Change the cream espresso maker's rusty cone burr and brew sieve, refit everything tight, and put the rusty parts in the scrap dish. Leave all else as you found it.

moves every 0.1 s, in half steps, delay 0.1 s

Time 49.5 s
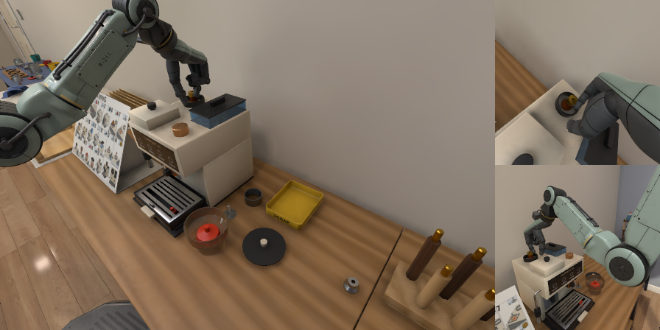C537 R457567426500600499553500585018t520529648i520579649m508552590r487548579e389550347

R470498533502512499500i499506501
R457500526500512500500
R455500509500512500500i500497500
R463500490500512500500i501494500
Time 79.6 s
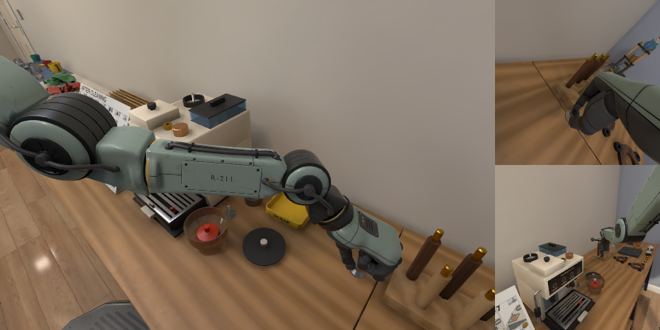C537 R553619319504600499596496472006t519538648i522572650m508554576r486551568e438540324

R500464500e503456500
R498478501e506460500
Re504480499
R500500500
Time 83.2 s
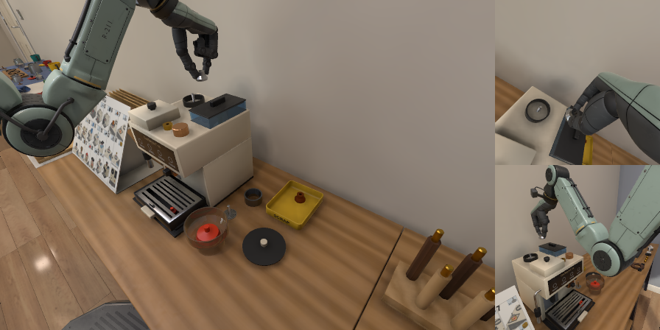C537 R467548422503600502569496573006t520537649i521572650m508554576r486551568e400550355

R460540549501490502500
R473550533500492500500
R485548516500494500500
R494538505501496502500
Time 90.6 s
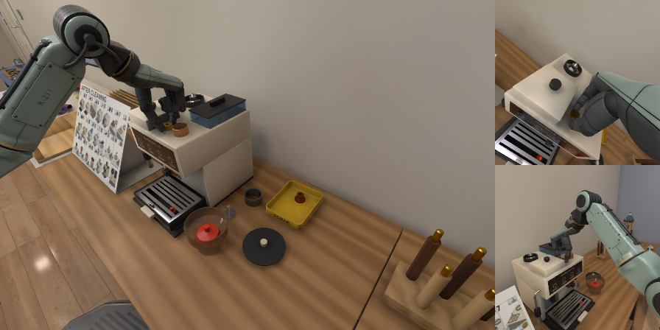C537 R446572395500600500561500579009t519534649i521572650m508553582r486549572e370561329

R505464503500494500500
R514458507500486500500m500500497r500501497
R524460516498480501500m500501498
R532466523498478501500
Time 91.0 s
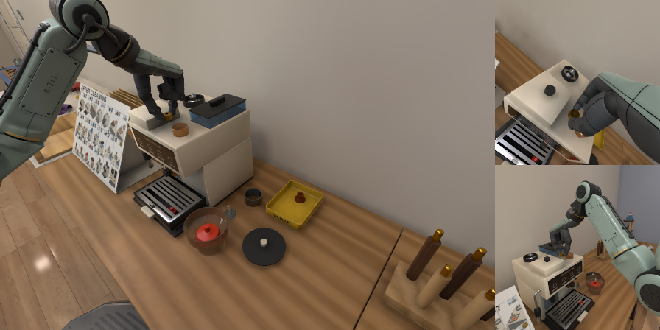C537 R448564396500600500556500583009t519534649i521572650m508553577r486550569e376560332

R537474529500474500500m500501499r500502499
R537480534500470500500
R532486538500466500500
R529490541503466500500
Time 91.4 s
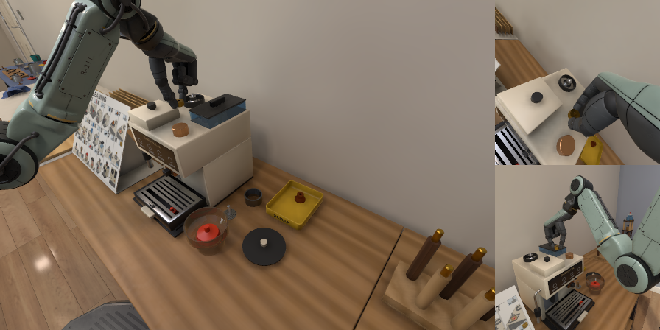C537 R455559402500600499540501592010t519534649i521572650m508554576r486552567e390557340

R525496545501466502500
R519498547500466500500
R513502549502468499500
R507504552502468499500
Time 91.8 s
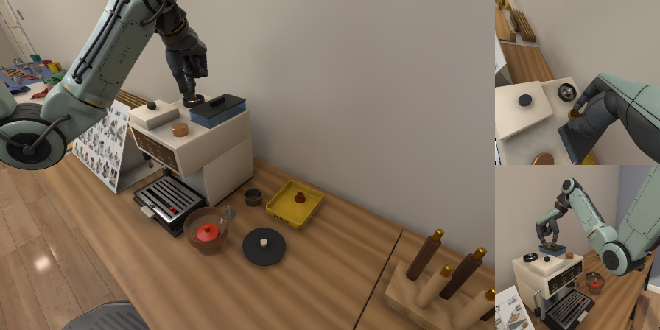C537 R461558413500600500511501599010t519534649i521572650m508554576r486552567e402552347

R500506552500466500500
R494506555500466500500
R487510559502468499500
R481512558503470500500
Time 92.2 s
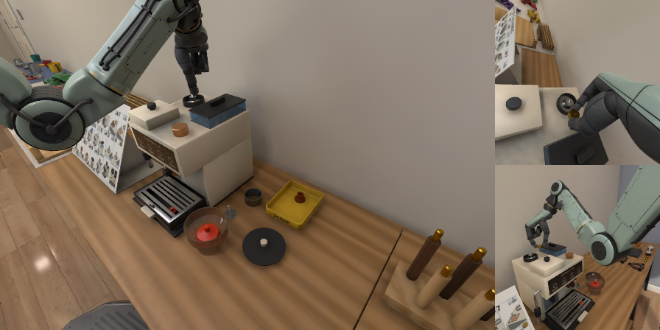C537 R461559423500600499488501599010t519534649i521572650m508554576r486552567e409547354

R479508549501478502500
R480506535500488500500
R487502519502494499500
hold
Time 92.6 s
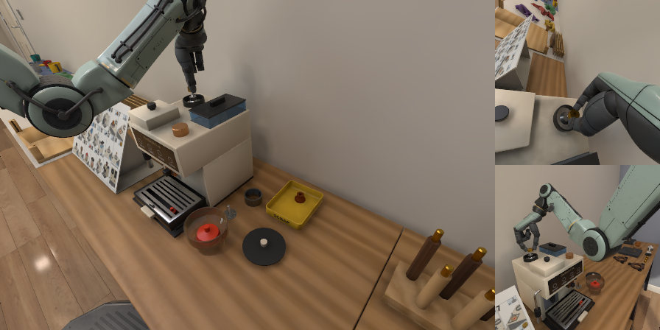C537 R456562435500600499471501596010t519534649i521572650m508554576r486552567e410544360

hold
hold
R500510500
R499518498
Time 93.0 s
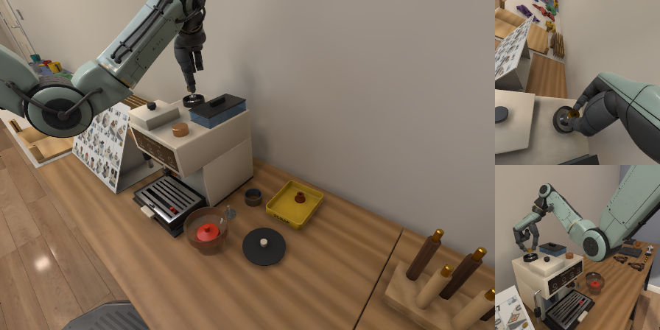C537 R456562435500600500470500595010t519534649i521572650m508554576r486552567e410544360

R499518498t503513497
R502514499500506500500
R502508499500536500500
R500502500500570500500
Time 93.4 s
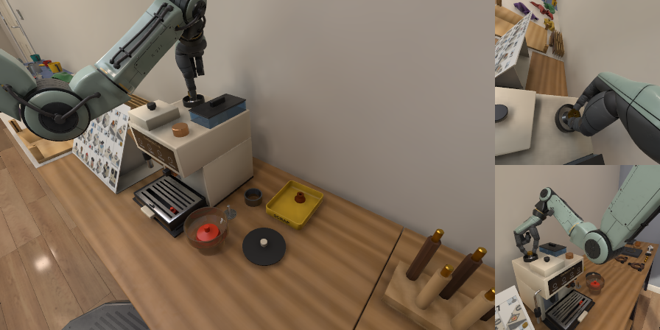C537 R456565435500600500475500597010t520535649i521572650m508554576r486552567e409545359

R500502500500582500500
R500502500500582500500
R502502499500582500500
R502502499499580498500
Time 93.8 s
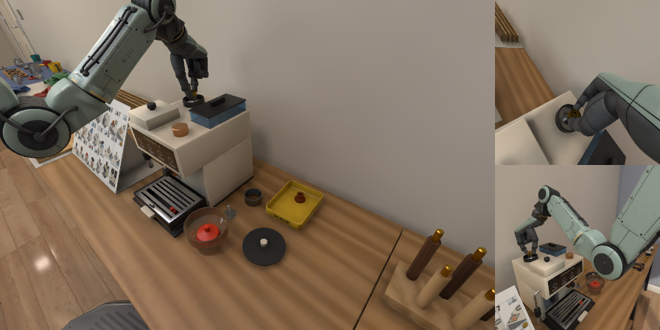C537 R456565435499600500535500594010t519535649i521572650m508554576r486552567e398551355

R500502500499580498500
R500502500500580497500
R500502500500580497500
R500502500499580498500
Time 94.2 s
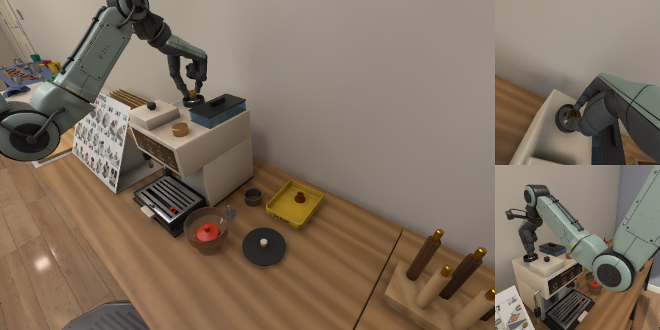C537 R457565434499600500577500563010t519534649i521572650m508554576r486552567e390553355

R500504500498582501500
R500504500500584500500
R500502500499582498500
R500502500497554500500
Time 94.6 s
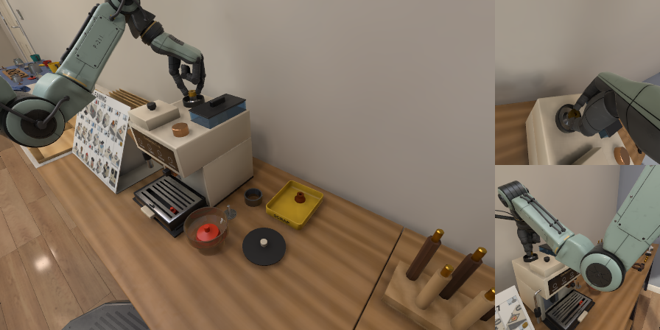C537 R457566434500600501600500499010t519535649i521572650m508554576r486552567e388551363

R501502502497520500500
hold
R500502500
Rt502511497i501491497
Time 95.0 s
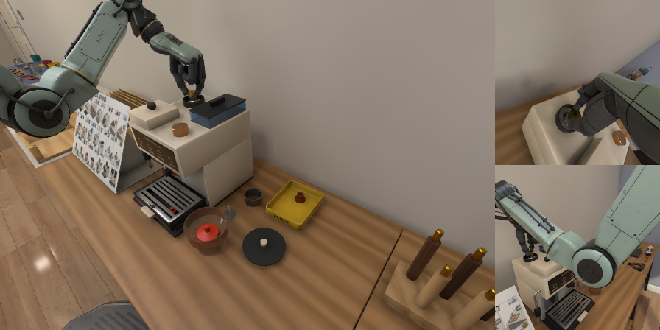C537 R457565434500600500599500483010t519534649i521572650m508554576r486552567e389549368

R494502502t501504499i501496499
R486502502t499500500i500501500
R473504489500494500500t500498500
R461504476500486500500i500498499
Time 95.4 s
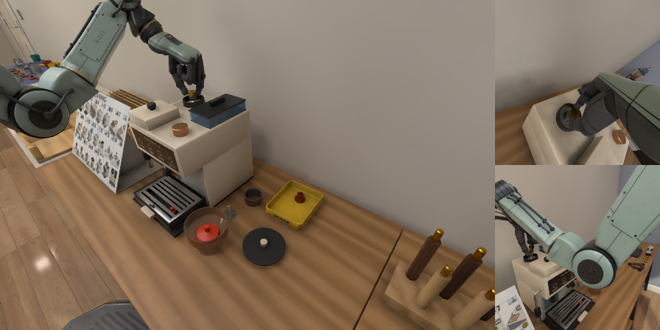C537 R455565434500600500599500484011t519535648i521577651m508554576r486552567e388549368

R456502477498482501500t500497500
R457500489498482501500t500496500i501493498
R462500508500482500500t500494500i500499498m500500502r500499503
R473502523501482502500t501495500i500504499m500501505r500499506
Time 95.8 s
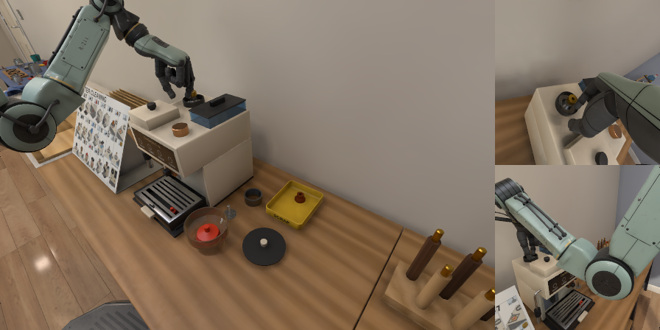C537 R448566429500600500600500494015t519532648i520578650m508554576r486552567e384553361

R491502529500482503500i499506500m500499505r500499506
R503500531500482500500t501500501i499505501m500498509r500499506
R516500525500482500500t500501500i499506501r500498505
R527502516500482500500i499506501m500501504r500498505
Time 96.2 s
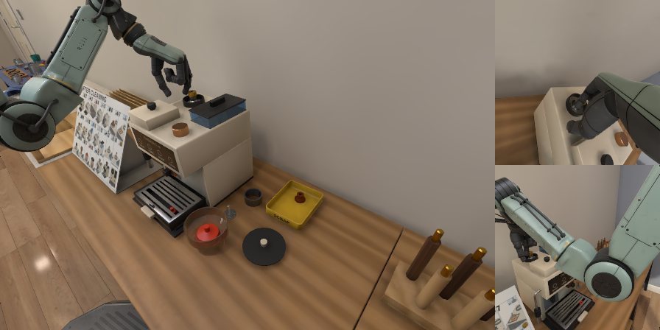C537 R445566436501600500600499510019t519528649i520580649m508552584r486550575e383553362

R535502501500484500500i499507501m500500503
R535500486501484502500i499506501m500500503r500499502
R528500468501484502500i499506501
R518500456500484500500i498505500
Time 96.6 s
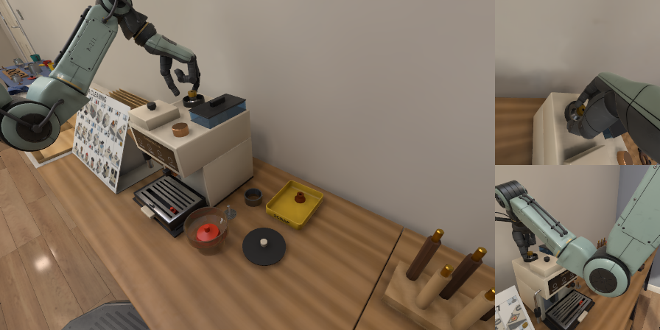C537 R451566436500600500597500523021t519528648i520585650m508552589r486548579e386552361

R501500455500484500500
R486500459500484500500i499497499
R475500474500484500500i500496500
R469500492500482500500i500494500
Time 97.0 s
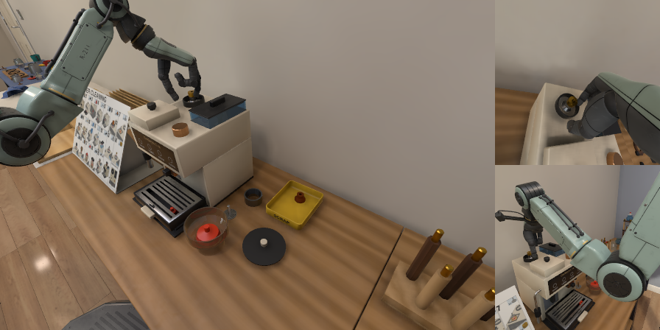C537 R451566427500600500594500535023t519529648i519589650m508552589r486548579e384555354

R471500509500482500500i500494500
R474502522500482500500i501492499
R484502537500480500500i500494499
R498504541500482500500
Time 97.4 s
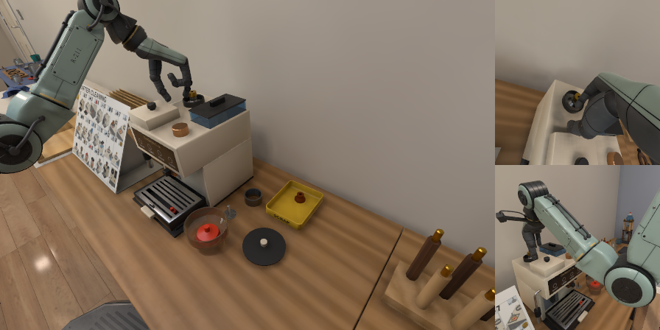C537 R446566428501600500589499546019t519528648i520581650m508552589r486548579e382557350

R517502530501482502500i499502500
R533500514501482502500i499503500
R537498497500482500500
R535498483500484500500i499504501
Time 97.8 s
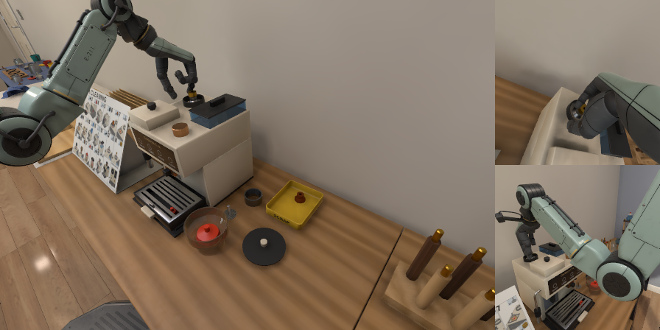C537 R449566434500600500581500559018t519529648i521579649m508552589r486548579e385555354

R533500467500486500500i498506501
R528502453500486500500
R510502453500484500500
R489500462500484500500i500495499
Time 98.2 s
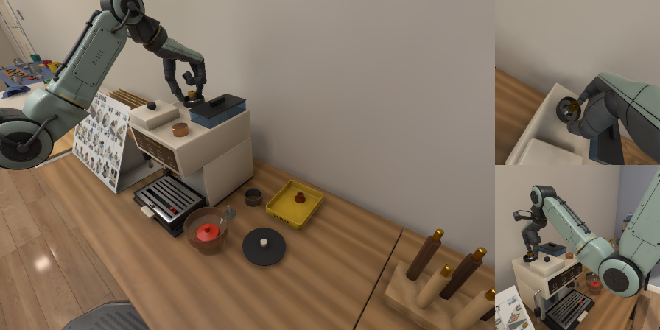C537 R455566430500600500574500567023t519529648i519589651m508552589r486548579e388555351

R473498481500484500500i500496499
R468500496500484500500
R471502509500482500500i500497500
R475502524498482501500
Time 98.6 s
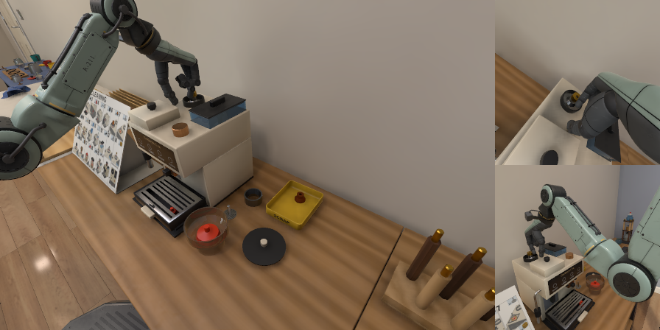C537 R450566424500600501564499577020t519528648i520582649m508552589r486548579e385557346

R486502533498482501500
R501502536500482500500i499503501
R520502527500482500500i499504501
R534502516500482500500i499504501
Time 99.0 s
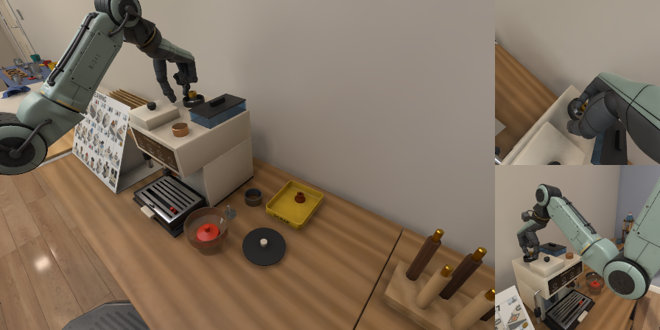C537 R448566430501600500554500584019t519528648i520580650m508552589r486548579e387556349

R543500501500484500500i499506501
R545500485500486500500
R539500469500486500500i498502499
R525500461500484500500i499498499
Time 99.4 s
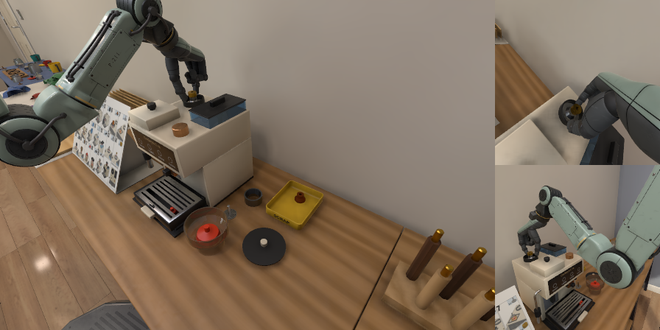C537 R455566431501600500542500591023t519529648i520588651m508552589r486548579e393554351

R503500463500484500500i499495499
R485500470500484500500i500496499
R474500482498482501500i500496499
R471502496498482501500i500497500
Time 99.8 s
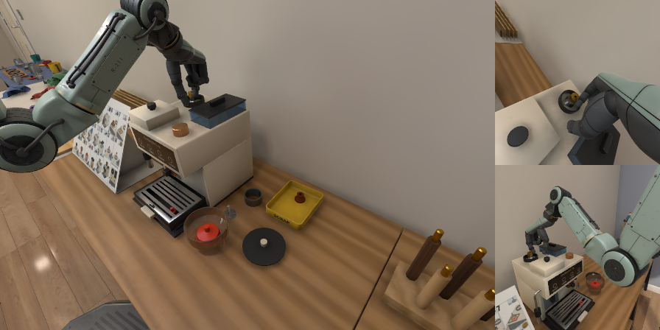C537 R456566423501600500529500596022t519528648i519586650m508552589r486548579e394554348

R468502512500482500500i499498500
R473502523500482500500
R488502532498482501500i499503501
R505500537498482501500i498504501
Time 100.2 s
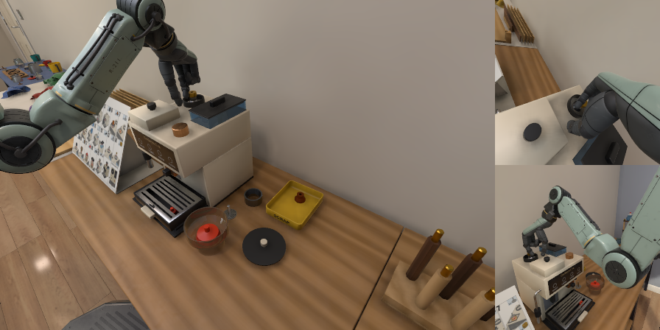C537 R451566425501600500516500599019t519528648i520580649m508552589r486548579e393555348

R525500529500484500500i498504501
R537500519501484502500i498506501
R548500504500484500500i498507500
R549500490500484500500
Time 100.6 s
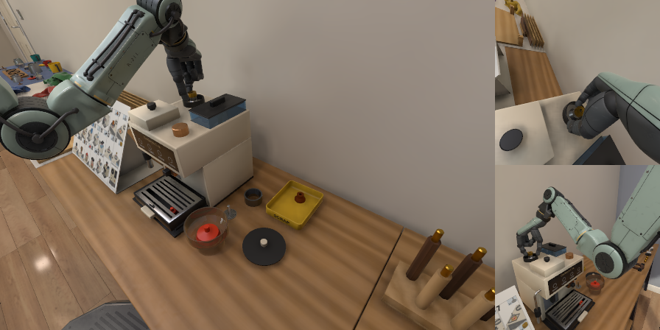C537 R454566431500600500502500600022t519529648i519587651m508552589r486548579e400551353

R539500475500486500500
R523500468502484499500i500495499
R500500469502484499500i500496500
R484500475500484500500i500495500
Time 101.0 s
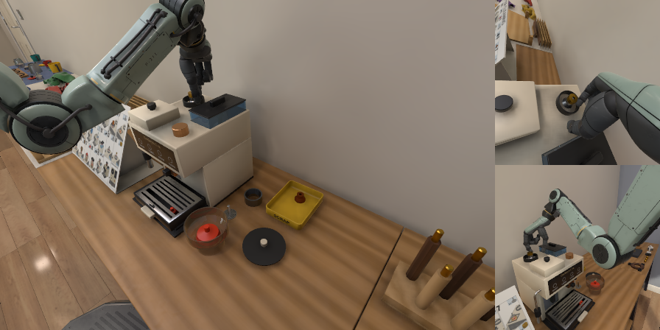C537 R462567427500600500491500600022t519529648i519588650m508552589r486548579e406548353

R473500484498482501500
R464502494498482501500
R467502510497482500500
R474502525497482500500
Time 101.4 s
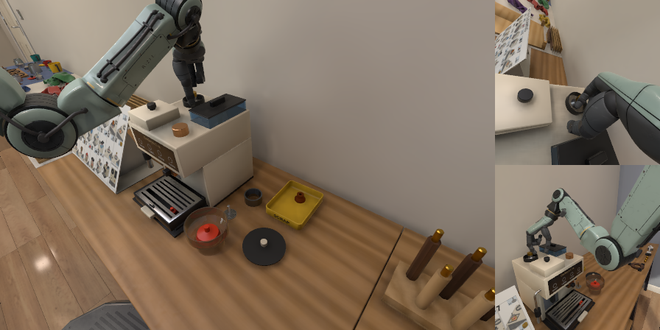C537 R457567422500600501478499597019t519528648i520580650m508552589r486548579e405549352

R490502535500482500500i498504501
R508500538500482500500
R524500532500484500500i498506501
R537498529500484500500i498508501
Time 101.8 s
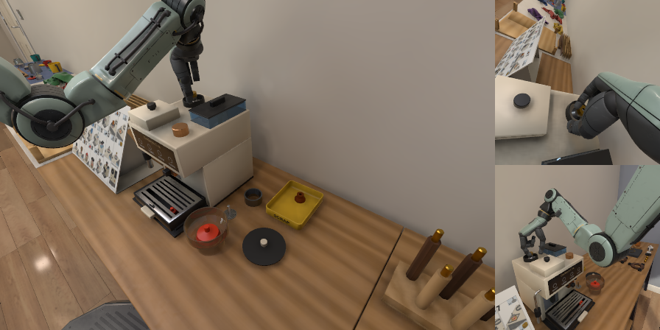C537 R454567429500600500463500593018t519529648i521579650m508552589r486548579e407547356

R525486526500478500500i498504500
R500472521500474500500i499499499
R488476513502482499500i500498499
R488488505502492499500
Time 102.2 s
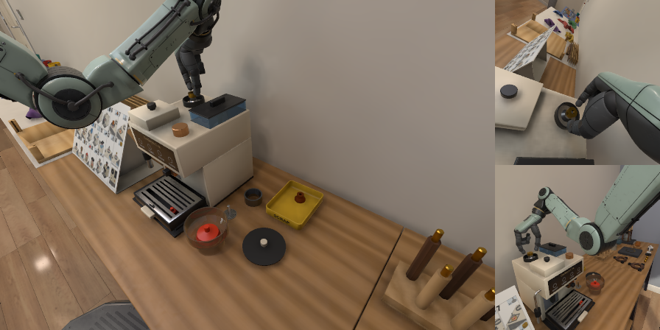C537 R457563434500600500448500585022t519528648i519586650m508552589r486548579e414541362

R493496501500498500500i500498500
R500500500
hold
hold
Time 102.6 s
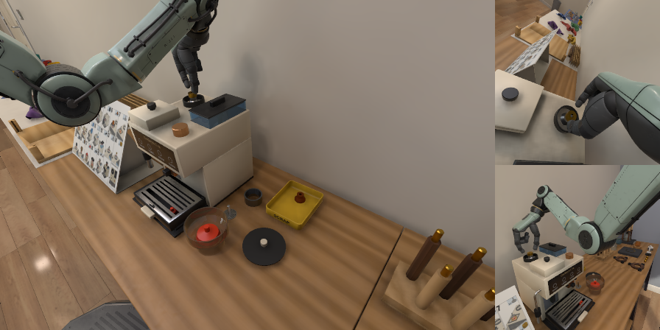C537 R456562434500600500447500585021t519528648i520584650m508552589r486548579e415540363

R500512500t500502500i500497500
R498522501t500504500i501495500
R498524501i501495500
R501518502t500503500i501495500
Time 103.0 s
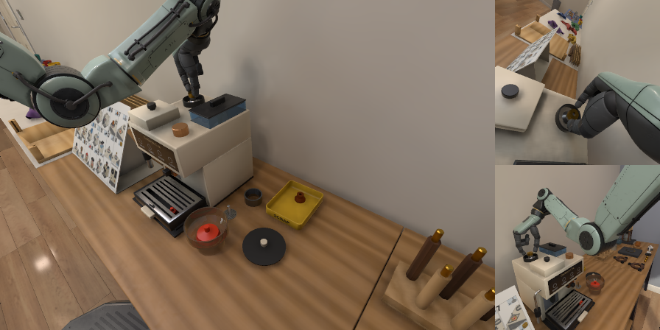C537 R456566434500600500447500585017t519531648i520581650m508552589r486548579e414540363

R502510499t500503500i500495500
Rt500503500i500495500
Rt500503500i500495500
R498500501t500499500i500499500
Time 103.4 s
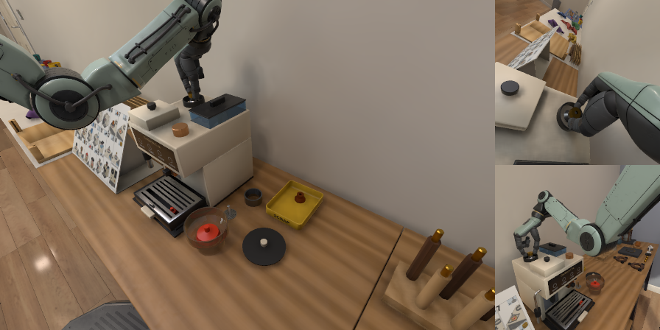C537 R456568434500600500447500585012t519534648i521576651m508552589r486548579e413541362

Rt501507498i502491497m500500499r500500499
Rt502517495i503483494m500500496r500500497
Rt503523493i504478492r500500496
Rm500500496
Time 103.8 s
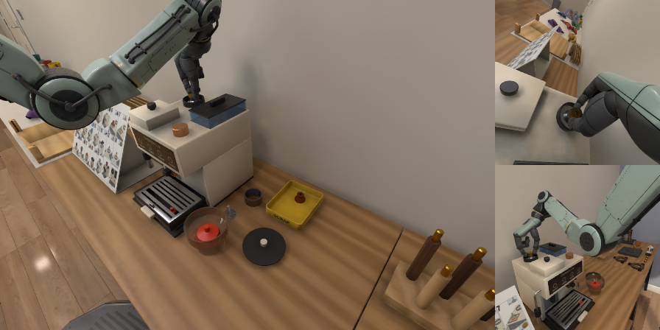C537 R456568435500600500447500585009t520535648i521574650m508553587r486548577e413541362

Rt502522494m500500496r500500497
Rm500500496r500500497
Rm500500496r500500497
R500500500t504518495i502482494m500500496r500501497
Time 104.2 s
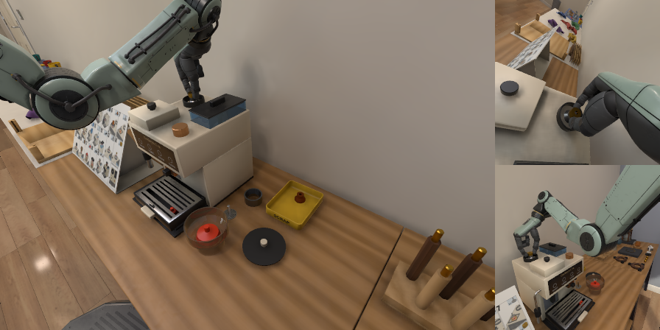C537 R456568434500600500447500585008t518536648i522573650m508553582r486548573e413541362

R500500500500512500500t503510497i500490497m500500496r500501497
R500500500500536500500t503508498i500492498m500500497r500501497
R500500500500552500500t504509498m500501497r500501497
R500500500500554500500t504510498i501491498
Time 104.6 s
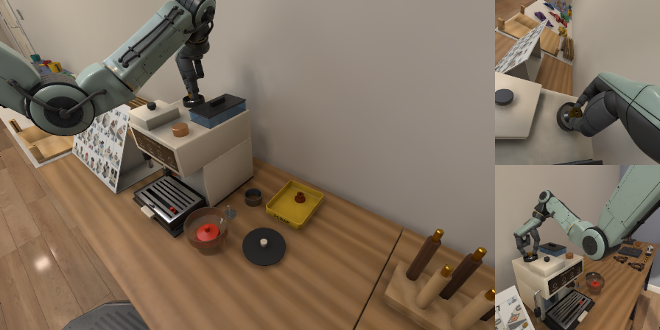C537 R456568434500600500458500591009t518535648i521574650m508553578r486549570e411543361

R500500500500554500500t504513497i502488496r500502498
R500500500502556499500t504509498i501492498
R500500500502556499500
R500500500500554500500t504512497i501490497
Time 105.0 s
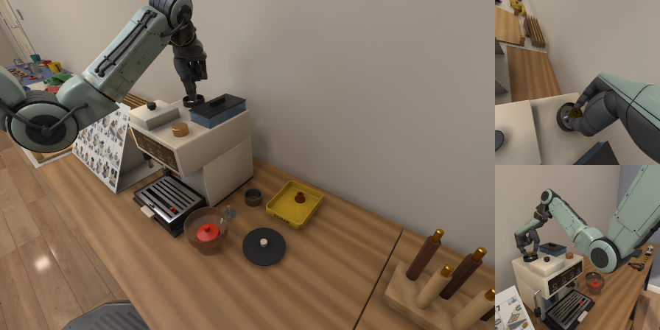C537 R456568434500600500504500600009t519535648i521573650m508554576r486551567e402549356

R500500500499554498500t504514496i502488496
R500500500499556498500t504516496i502485495
R500500500500556500500t505514496i502488496
R500500500500554500500t506516496i502486496
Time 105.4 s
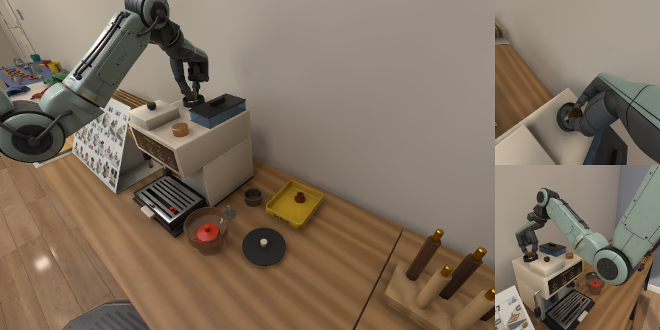C537 R456568434500600500545500589009t517536648i521573650m508554576r486552567e395553353

R500500500499556498500t507518495i502484495
R500500500499556498500t509521494i503482494
R500500500500542500500t510522493i503481493
R500500500500520500500
